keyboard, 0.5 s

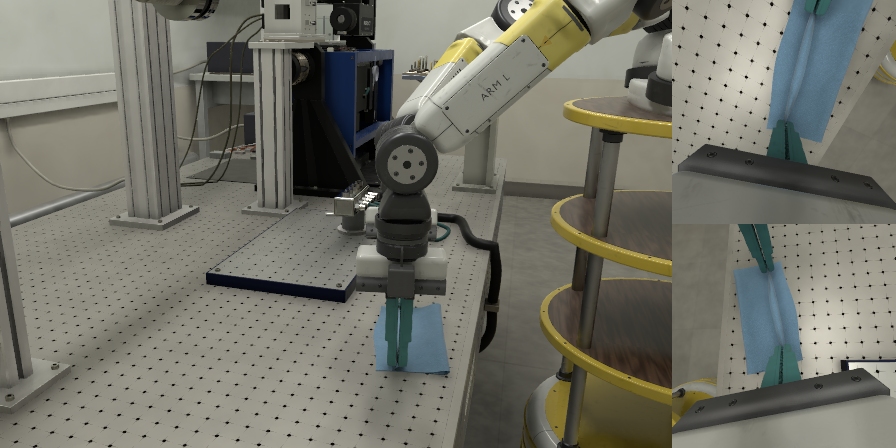R 103 393 882, -4 91 -42, -100 0 10, 2. L 85 397 713, 0 100 0, 99 0 -10, 2. Camera 395, 0 29 96, 100 -1 0

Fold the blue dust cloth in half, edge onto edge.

R> z23 L> d1 z23
